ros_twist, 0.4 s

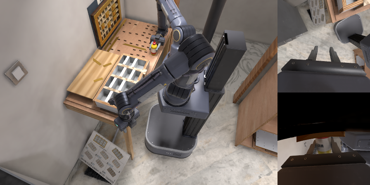R 254 -306 893, 19 98 -9, -98 19 0, 43. L 279 424 1052, 0 -1 -100, -58 -81 1, 40. Base. Camera 151 770 1879, 12 -55 -83, -98 -19 -2

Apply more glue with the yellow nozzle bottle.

right_twist: {linear: {x: -0.001, y: 0.000, z: 0.032}, angular: {x: 0.00, y: 0.00, z: 0.00}}
right_gripper: {position: 0.036}
left_twist: {linear: {x: 0.000, y: 0.000, z: 0.000}, angular: {x: 0.00, y: 0.00, z: 0.00}}
left_gripper: {position: 0.040}
cmd_vel: {linear: {x: 0.000, y: 0.000}, angular: {z: 0.000}}
